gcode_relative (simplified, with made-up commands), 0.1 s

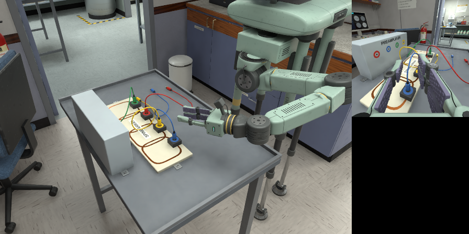R 665 37 990, 32 -94 -12, -95 -32 -1, 31. Base. Camera 1191 581 1531, -54 -61 -59, -74 67 -2

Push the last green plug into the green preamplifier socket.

G91 G1 X1.8 Y-12.1 Z11.6 A1.9 B1.5 C-3.2 S54.3
